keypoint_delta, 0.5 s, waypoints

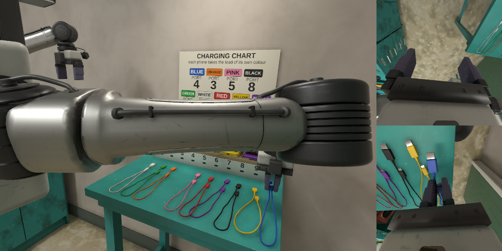R 260 315 553, 0 100 0, 93 0 -35, 14. L -501 25 893, 0 100 0, 90 0 -43, 94. Base. Camera 383, 1 24 97, 100 -3 0

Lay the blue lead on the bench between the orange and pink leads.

R446399483506501500497501502 L500500500 B500500500
